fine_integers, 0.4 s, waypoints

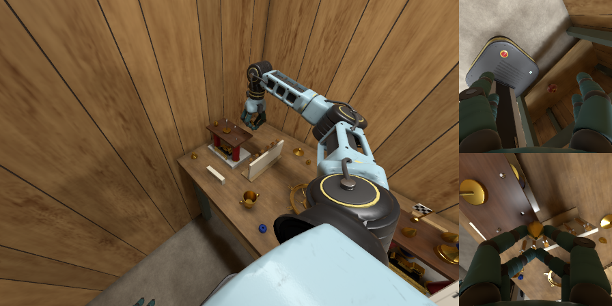R 469 -516 976, 0 0 -100, -43 -90 0, 17, tips 19 -16 130, 19 17 131, -19 6 127, -19 -6 127. L 239 171 709, 11 -37 -92, 67 -65 34, 112, tips 19 66 131, 19 -66 131, -19 -66 131, -19 66 131. Base. Head -42 45. Camera 112 -56 1374, 53 -47 -71, -67 -74 0
46868,-51551,97554,-30637,6913,-31,1746,1864,-1638,13034,1857,1728,13066,-1857,622,12674,-1857,-579,12662,23940,17069,70944,25444,10247,-555,11170,1857,6608,13105,1857,-6607,13105,-1857,-6607,13105,-1857,6612,13102,0,0,0,-7314,7838

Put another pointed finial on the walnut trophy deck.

47373,-50382,97717,-31384,367,21,300,1864,-452,12621,1857,-233,12273,-1857,-69,12346,-1857,88,12376,23951,17065,70939,25445,10247,-556,11170,1857,6610,13104,1857,-6607,13105,-1857,-6607,13105,-1857,6614,13102,-3,-3,3,-7315,7834
